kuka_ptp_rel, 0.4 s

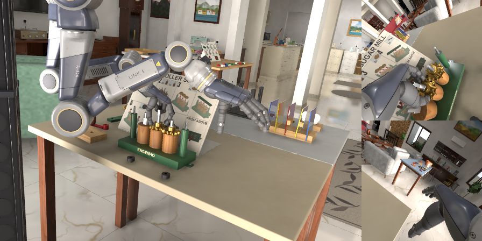R joints 25 3 -7 118 -19 -67 28, 462 -382 243, 31 -14 -94, 66 -68 32, 96, tips 15 -12 123, 21 106 124, 4 106 125, -13 107 122, -28 104 102. L joints 30 -3 -69 107 -24 -76 35, 391 24 126, 0 1 -100, -100 4 0, 42, tips 15 -18 125, 24 -75 126, 6 -76 125, -10 -40 66, -22 -39 60. Torso joints 691. Base. Camera 3 -998 479, 40 87 -30, 91 -39 10

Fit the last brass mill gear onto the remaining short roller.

L: PTP_REL {A1 -0.17, A2 2.55, A3 -0.21, A4 5.08, A5 2.06, A6 -5.99, A7 -0.76}
L: GRIP(62.1)
L: SET_thumb({thumb_x 0.2, thumb_y 11.1, thumb_z 0.0})
L: SET_index({index_x 0.4, index_y -11.2, index_z 0.5})
L: SET_middle({middle_x 0.0, middle_y -9.8, middle_z -0.1})
